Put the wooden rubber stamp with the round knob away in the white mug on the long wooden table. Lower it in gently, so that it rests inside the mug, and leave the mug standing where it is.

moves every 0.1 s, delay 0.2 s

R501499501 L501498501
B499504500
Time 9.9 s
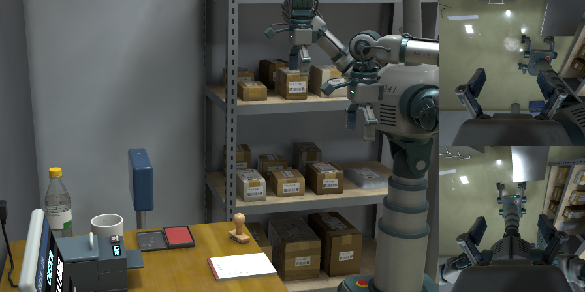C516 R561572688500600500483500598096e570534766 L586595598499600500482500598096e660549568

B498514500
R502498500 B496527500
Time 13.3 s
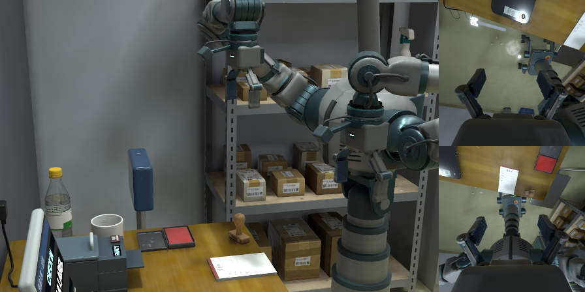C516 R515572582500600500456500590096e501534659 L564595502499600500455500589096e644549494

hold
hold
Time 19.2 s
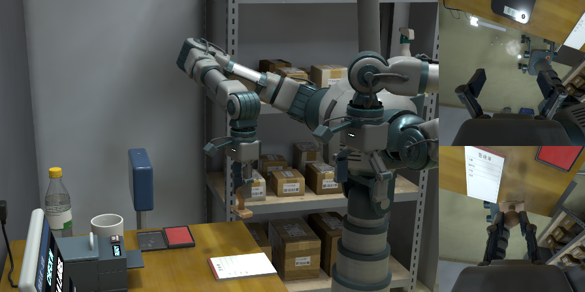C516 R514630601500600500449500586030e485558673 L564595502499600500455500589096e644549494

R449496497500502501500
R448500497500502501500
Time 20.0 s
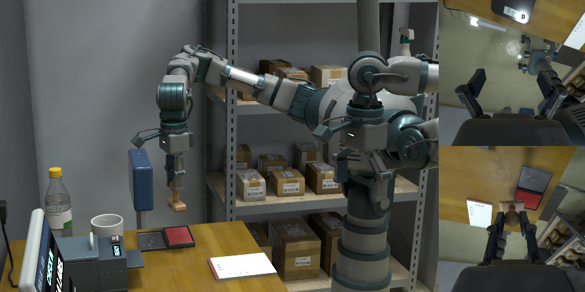C516 R474626598502600500454501589030e484563677 L564595502499600500455500589096e644549494

R449501496500502501500
R449500496500502501500
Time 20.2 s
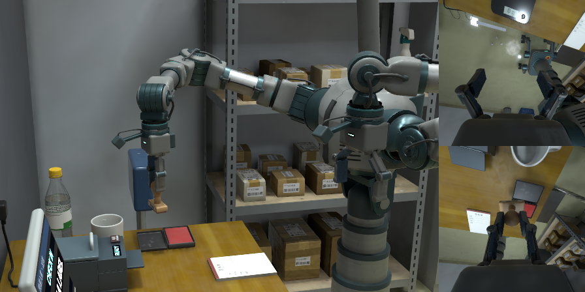C516 R460626597501600500455501589030e483566674 L564595502499600500455500589096e644549494

R451500496500502502500e499508469
R458501497500502502500
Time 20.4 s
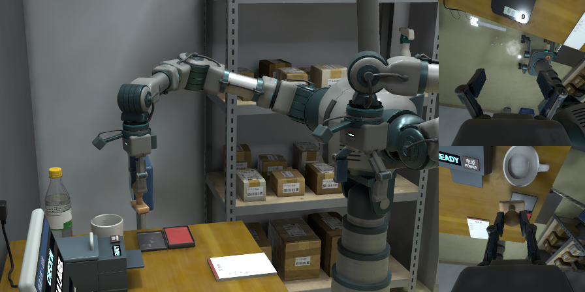C516 R449626595502600500457501590030e482568670 L564595502499600500455500589096e644549494

R467502498
R479506500
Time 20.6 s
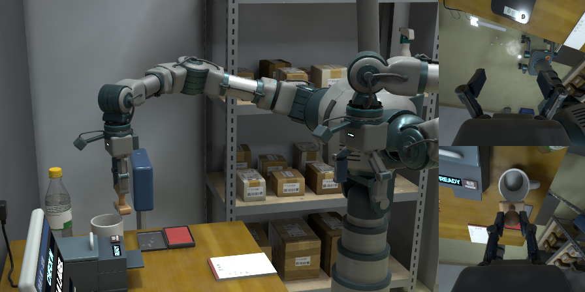C516 R438626595501600500458501591030e482570664 L564595502499600500455500589096e644550494

R490509501
R497506501
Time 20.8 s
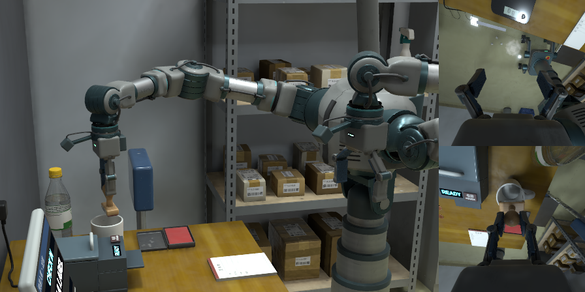C516 R432627594501600500459501591030e482571658 L564595502499600500455500589096e644550494

hold
hold
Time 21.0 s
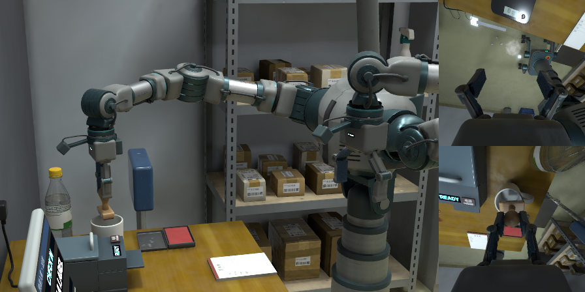C516 R430629594500600500459500591030e482573656 L564595502499600500455500589096e644550494

hold
hold
R502501498500501500500
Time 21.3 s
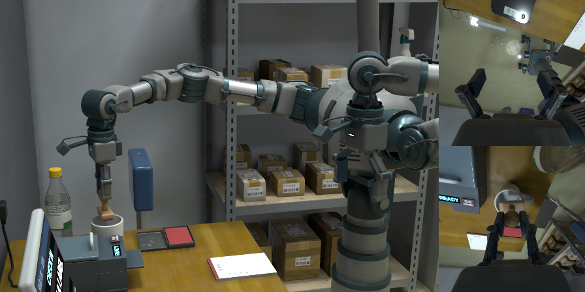C516 R430630594500600500459500591030e481573656 L564595502499600500455500589096e644550494

R504502495500502500500
R504503497500502500500
R503504500
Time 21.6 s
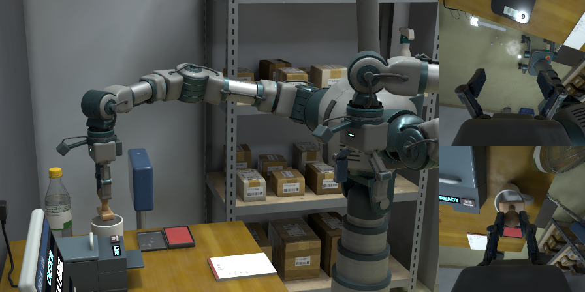C516 R430630593500600500459500591030e481574656 L564595502499600500455500589096e644550494

R501507502
R501510502
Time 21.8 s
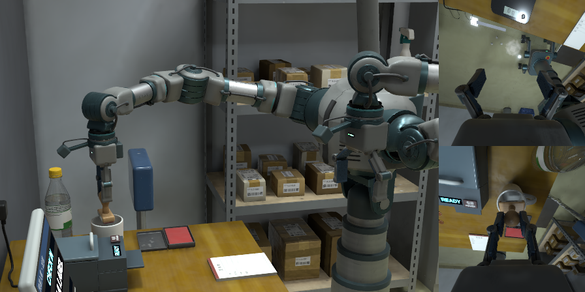C516 R431631592500600500461500592030e482574655 L564595502499600500455500589096e644550494

R501515501
R501519501
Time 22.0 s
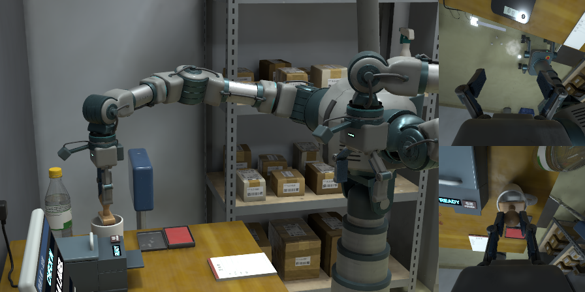C516 R431633592500600500461500592030e481575655 L564595502499600500455500589096e644550494

R501521502
R501520502
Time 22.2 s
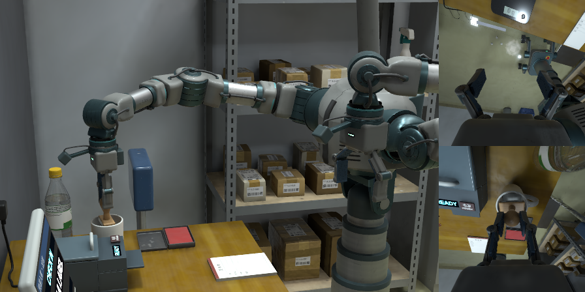C516 R431636592500600500461500592030e481576655 L564595502499600500455500589096e644550494

R501519501
R501517501
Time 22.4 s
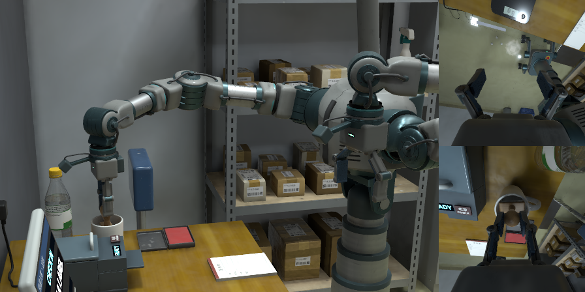C516 R431640592500600500461500592030e481579655 L564595502499600500455500589096e644550494

R501514502
R501510502
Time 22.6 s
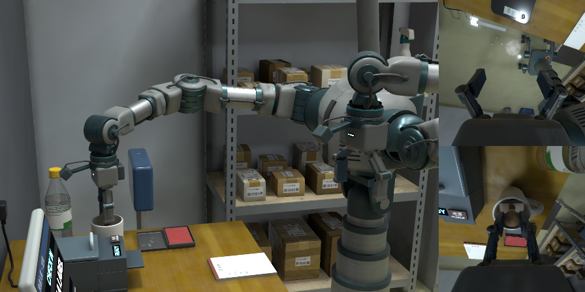C516 R431645592500600500461500592030e480581655 L564595502499600500455500589096e644550494

R501508501
R501506501
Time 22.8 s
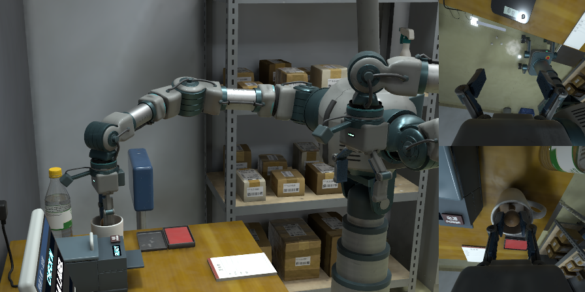C516 R431649592500600500461500592030e480583655 L564595502499600500455500589096e644550494

hold
R500501501
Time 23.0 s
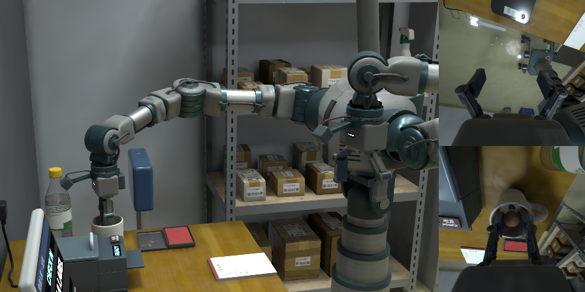C516 R431651592500600500461500592030e480584655 L564595502499600500455500589096e644550494

hold
hold
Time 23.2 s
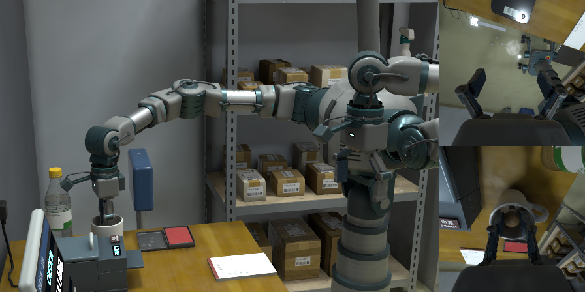C516 R431651592500600500461500592030e480584655 L564595502499600500455500589096e644550494

R501501501499500500510
R501501501499500500506
